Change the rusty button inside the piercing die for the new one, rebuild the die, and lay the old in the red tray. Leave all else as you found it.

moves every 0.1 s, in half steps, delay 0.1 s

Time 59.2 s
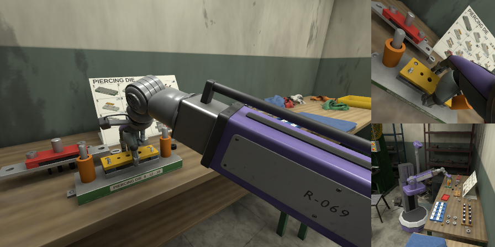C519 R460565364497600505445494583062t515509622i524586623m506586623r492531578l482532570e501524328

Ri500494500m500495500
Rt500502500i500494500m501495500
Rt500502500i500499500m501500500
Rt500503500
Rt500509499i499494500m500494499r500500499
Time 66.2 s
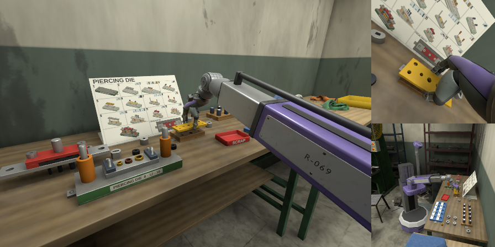C519 R506568435498600503445497584051t515514623i523580623m506581623r492529564l483531556e536524390

hold
R500494498
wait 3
R503492496
R503490496
hold
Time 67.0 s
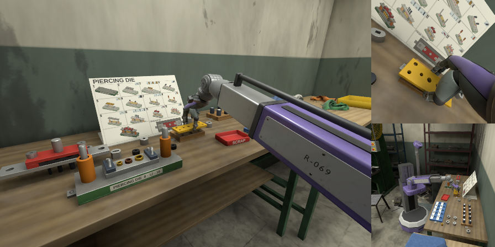C519 R506568435498600503445497584051t515514623i523580623m506581623r492529564l483531556e536524390

hold
hold
R501500496
R501508496498500500500
R501514496
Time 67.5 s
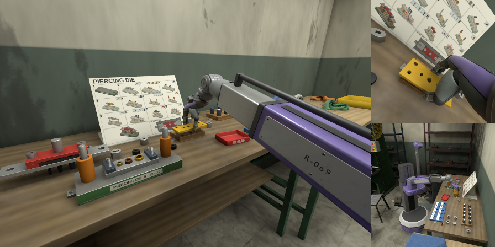C519 R506569434498600502445497584051t515514623i523580623m506581623r492529564l483531556e536525390

R502516498496500501500
R502514498
R502510498
hold
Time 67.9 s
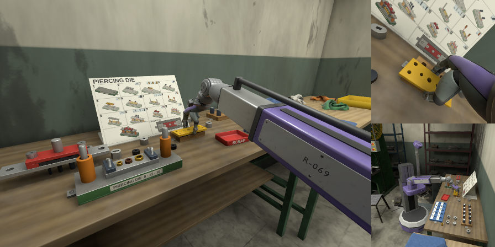C519 R506573434498600500445498584051t515514623i523580623m506580623r492529564l483531556e536528390

R503498496
hold
hold
R500500498t502528493i499485499m499486497r500500499
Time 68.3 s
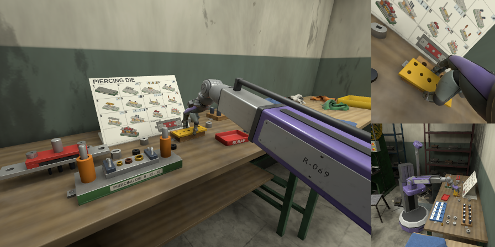C519 R506573434498600501445498584051t515514623i523580623m506581623r492529564l483531556e536528390

Rt500499500i500499500m500499500r500500501l500500501
Ri500501500m500501500r499500500l499500500
R502500498r500500499l501500500
Rt500501499i500501500m500502500r500500499l501500500
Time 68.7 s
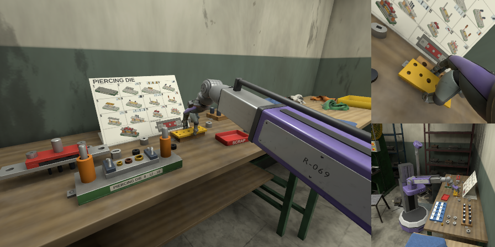C519 R506573434498600501445498584056t515511623i523582623m506581623r492529564l482531556e536529390

Rt500501500i500501500
Rt500497499i500505500m500506500r500500501l500500501
Rt500493499i500508499m500510500r500501507l500500502
Rt500491499i500510499m501515500r500501505l500501507
Rt500495500i500506499m501514500r499502509l500500510
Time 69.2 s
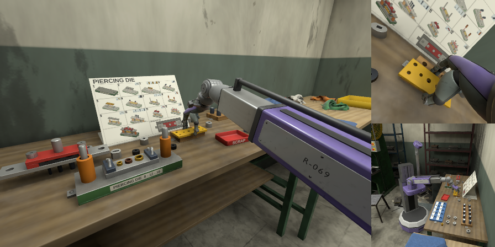C519 R506573434498600501445498584067t515506622i524589623m506589623r492529568l483531558e536529390

Rt500500501i500502500m500510500r499502508l500501509
Rt500502500i500499500l500501506
Ri500498501m500501500l500501505
Ri500497501m500499500r500500501l500501502
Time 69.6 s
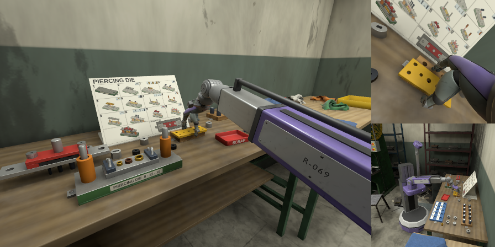C519 R506573434498600501445498584077t515504622i524592622m506601623r491531577l482532568e536529390

Rm500498500l500501502
Ri500499500m500496500
Rm500496500
Rm500496500l500500501
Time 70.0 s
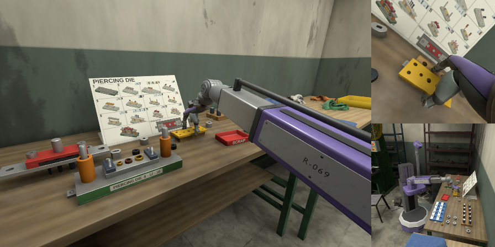C519 R506573434498600501445498584074t515505622i524590623m506597622r491531578l482532570e536529390

Rm500496500
hold
Rm500497500
Rm500498501
R502490498m500498501
R502474498
R500458500
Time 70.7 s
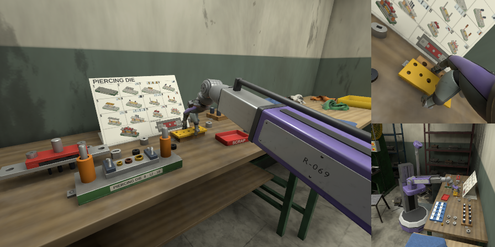C519 R506572434498600501445498584071t515505622i524590623m506593623r491531578l482532570e536527390

R500450500
R500452498
R502458498m500499499
R502470498m500498499
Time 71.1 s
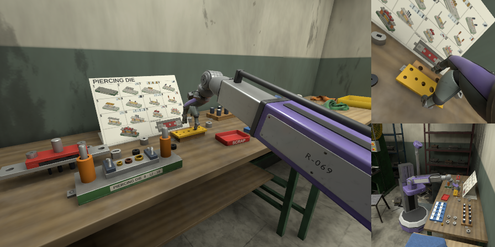C519 R506564434498600500445498584071t515505622i524590623m506592623r491531578l482532570e536520391

R502482498m500498500
hold
hold
hold
